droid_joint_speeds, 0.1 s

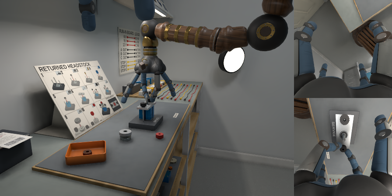R joints 12 3 12 97 0 -100 29, 524 -429 121, -1 1 -100, 60 -80 -1, 18, tips 0 -18 178, 123 0 174, 3 19 178, -124 0 173. L joints -66 62 96 120 -63 -99 37, 559 205 368, 0 0 -100, 0 -100 0, 195, tips 0 110 179, 110 0 179, 0 -110 179, -110 0 179. Torso joints 681. Base. Camera 412 435 322, 14 -96 -23, -99 -15 0

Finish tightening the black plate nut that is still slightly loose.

[0.00, 0.00, 0.00, 0.00, 0.00, 0.00, 0.00, 0.98, 0.000, -0.052, 0.030, 0.036, 0.000, -0.020, 0.034, 0.085, 0.045, -0.038, 0.000, -0.018, 0.00, 0.00, 0.00, 0.00, 0.00, 0.00, 0.00, 0.00, 0.000, 0.000, 0.000, 0.000, 0.000, 0.000, 0.000, 0.000, 0.000, 0.000, 0.000, 0.000, 0.000, 0.000, 0.000, 0.00]
